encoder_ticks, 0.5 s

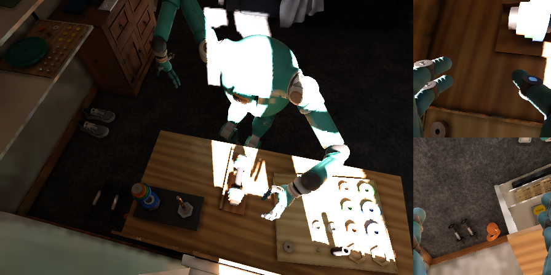R joints 88 146 -77 144 109 -68 -72, 225 -435 190, 0 -1 -100, 0 100 -1, 126, tips 0 -75 146, 12 74 147, -12 74 147. L joints 31 58 15 112 72 -80 46, 535 350 145, 54 -37 -76, -81 -48 -34, 68, tips 0 43 145, 12 -42 146, -12 -42 146. Torso joints 403. Base. Camera 833 299 1181, -37 -30 -88, -56 82 -4
3045,3713,1171,3682,3288,1274,1224,126,0,-75,146,12,74,147,-12,74,147,2401,2704,2214,3317,2865,1142,2575,68,0,43,145,12,-42,146,-12,-42,146,403,0,0,2048

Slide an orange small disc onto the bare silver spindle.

3045,3713,1171,3682,3288,1273,1225,126,0,-75,146,12,74,147,-12,74,147,2215,2814,2316,3382,2846,1064,2480,68,0,42,145,12,-42,146,-12,-42,146,403,0,0,2048
